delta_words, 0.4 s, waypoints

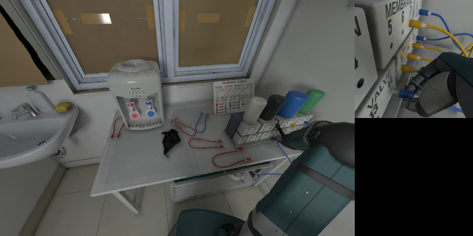R 619 605 469, -10 83 55, 99 5 12, 8, tips 13 35 124, 21 58 125, 4 57 126. Base. Camera 1397, 0 66 75, 100 0 0

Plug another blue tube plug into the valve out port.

R left 2 up 2 away 2 tipaway 2 tipright 1 close 8t502515495i499489496m501493497 B500500499
